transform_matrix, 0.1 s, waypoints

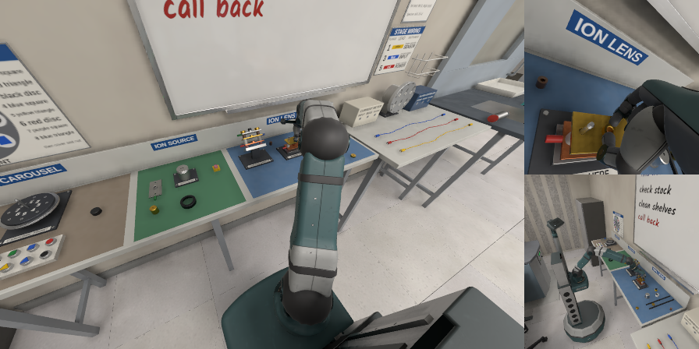R 623 -367 73, 2 2 -100, 80 -60 0, 4, tips 16 33 107, 18 60 108, 6 45 63. Base. Head -27 44. Camera 13 135 566, 64 -33 -69, -46 -89 0
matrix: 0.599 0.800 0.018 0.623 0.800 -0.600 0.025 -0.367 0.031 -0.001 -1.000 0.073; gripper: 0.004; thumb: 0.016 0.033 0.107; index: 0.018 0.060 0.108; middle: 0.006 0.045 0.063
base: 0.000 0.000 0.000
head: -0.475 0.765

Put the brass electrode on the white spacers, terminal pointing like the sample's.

matrix: 0.614 0.789 0.024 0.623 0.789 -0.614 0.031 -0.367 0.039 0.000 -0.999 0.065; gripper: 0.000; thumb: 0.020 0.054 0.093; index: 0.024 0.038 0.092; middle: 0.006 0.044 0.063
